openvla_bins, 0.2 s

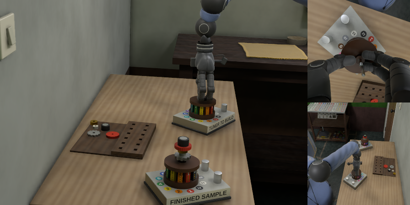R 182 -14 1898, -1 97 26, 9 26 -96, 12, tips 0 -18 157, 15 16 160, -15 17 160. Base. Camera 718, 4 -94 -33

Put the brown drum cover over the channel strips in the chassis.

128 128 128 128 128 128 30 128 126 128 128 131 128 128 131 128 128 128 128
